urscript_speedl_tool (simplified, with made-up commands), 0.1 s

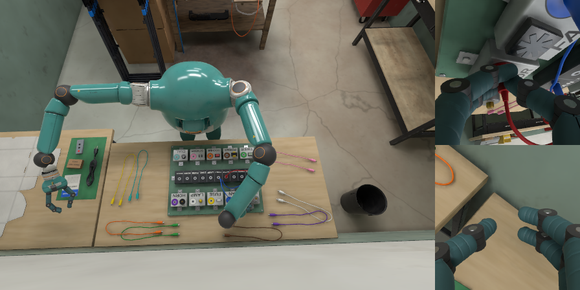R -714 983 94, 18 58 -79, -75 -44 -49, 21, tips 0 -20 146, 12 19 147, -12 18 146. L 136 1070 137, 44 79 43, -49 -19 85, 0, tips 0 5 142, 12 2 144, -12 -16 148. Base. Camera 1951, -1 93 38, 100 1 0

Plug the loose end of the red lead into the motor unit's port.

right: speedl(in_tool([0.000, 0.000, 0.000, 0.00, 0.00, 0.00]), a=5)
right: rq_move(212)
right: set_thumb([0.000, 0.000, 0.000])
right: set_index([0.000, 0.000, 0.000])
right: set_middle([0.000, 0.000, 0.000])
left: speedl(in_tool([0.000, 0.000, 0.000, 0.00, 0.00, 0.00]), a=5)
left: rq_move(255)
left: set_thumb([0.000, 0.015, 0.012])
left: set_index([0.000, -0.017, 0.013])
left: set_middle([0.000, -0.014, 0.001])
set_base([0.000, 0.000, 0.00])
